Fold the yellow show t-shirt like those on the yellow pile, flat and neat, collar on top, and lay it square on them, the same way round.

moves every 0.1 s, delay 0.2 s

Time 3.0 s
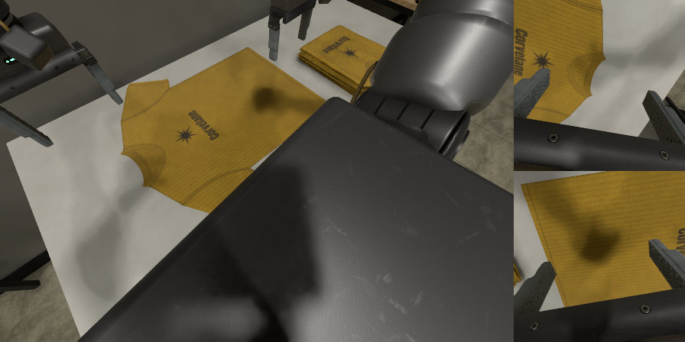C563 R519579382500600500432500426110e574493356 L427563307500600500433500426110e427470240 E452563

hold
E490495
E465482
E432465
E402449
E385440
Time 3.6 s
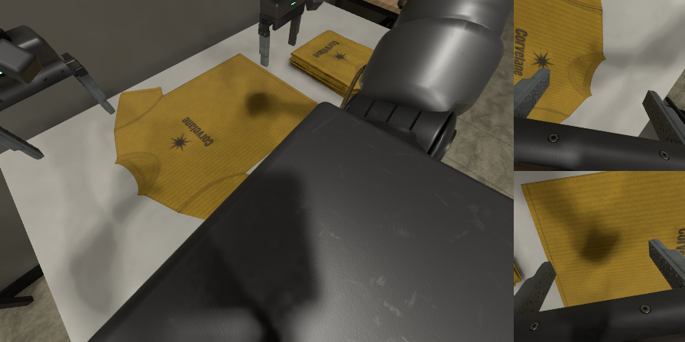C560 R503580382500600500441500419110e560494362 L420564297500600500441500419110e427471231 E446560

E387442
E409453
E443471
hold
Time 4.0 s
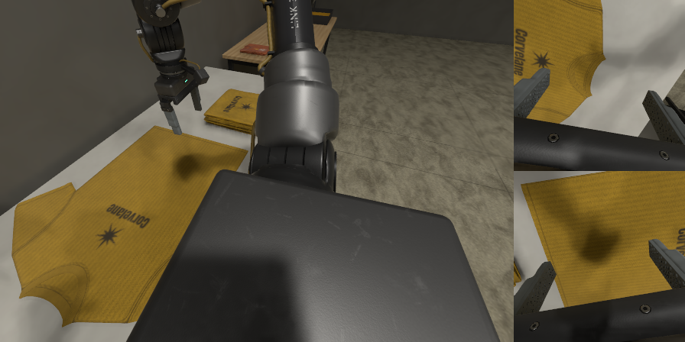C546 R436584365500600500483500401110e496498372 L399569252500600500484500401110e435476196 E420546

hold
hold
hold
hold
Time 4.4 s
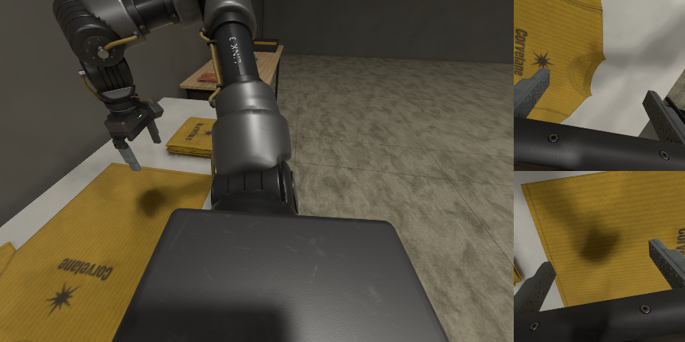C543 R423586358500600500493500400110e482500371 L398570241500600500493500400110e439477190 E414543

hold
E503500
E516503
E541508
E572514
E604521
E630526
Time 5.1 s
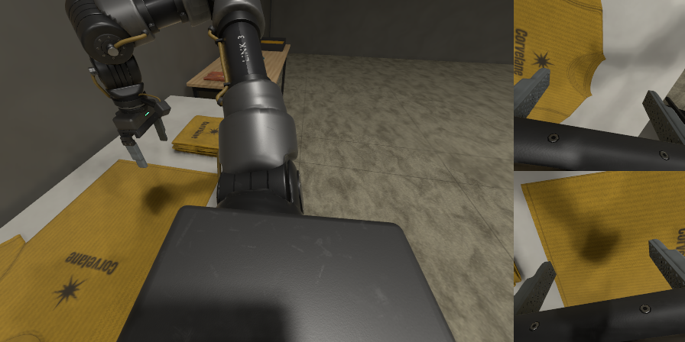C544 R435585364500600500484500401110e495499372 L399569251500600500484500401110e436476195 E419544

E650530
E661532
E663533
E655531
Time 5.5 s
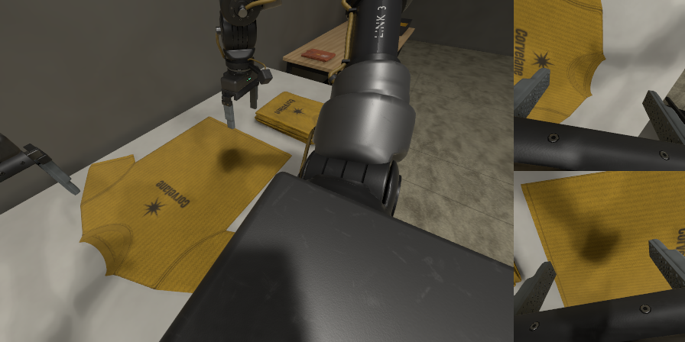C550 R514583379500600500435500424110e569497355 L425567300500600500435500424110e427474234 E450550

E638528
E613523
E581516
E547509
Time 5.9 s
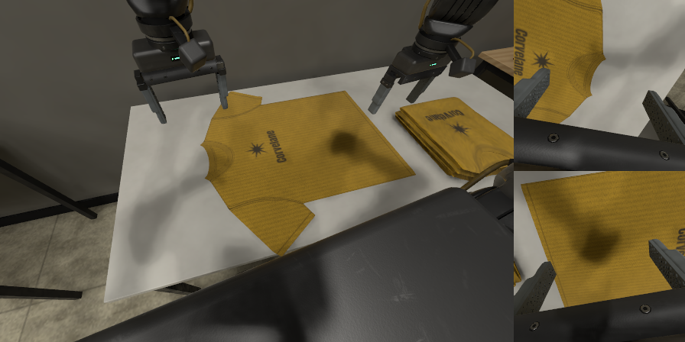C558 R600581342500600500402500478110e630495290 L482565333500600500402500478110e444472279 E487558

hold
hold
hold
hold
